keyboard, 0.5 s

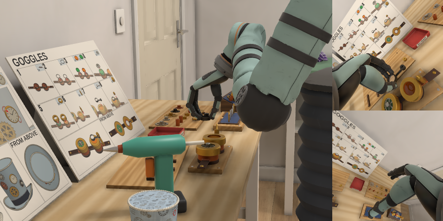R 129 -33 1239, 0 100 0, -81 0 58, 81, tips 13 -10 103, 18 89 104, 3 90 105. L 85 269 1131, 0 100 0, 97 0 -24, 17, tips 12 -24 104, 20 -53 105, 5 -54 105. Camera 374, -1 22 98, 100 3 0

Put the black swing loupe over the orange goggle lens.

L> d23 f17 w2 q1 x15 thumb 1 0 0
